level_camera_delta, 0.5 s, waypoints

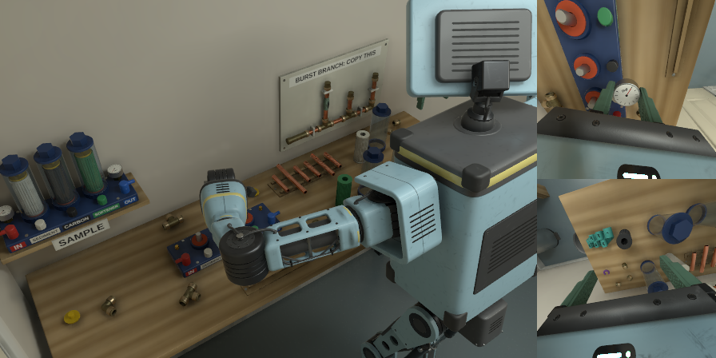R 532 921 1413, -1 100 -1, -84 -1 -53, 110. L -143 1079 964, -1 100 0, 27 0 -96, 40. Base. Camera 1190, -1 67 75, 100 2 0

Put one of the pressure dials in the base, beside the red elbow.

R500500500500500499500 L415474475500406501490 B500500500
